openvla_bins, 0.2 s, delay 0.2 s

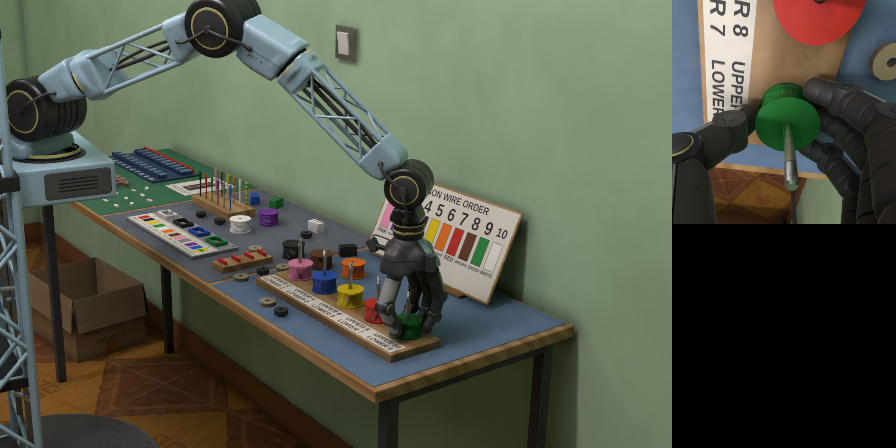R 139 189 1936, 1 95 31, 73 -22 65, 47, tips 0 -33 176, 30 25 177, 0 37 179, -30 25 177. Base. Camera 821, 1 -95 -31

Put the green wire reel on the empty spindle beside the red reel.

128 128 128 128 128 128 87 128 126 128 128 130 128 128 130 128 128 130 128 128 128 128
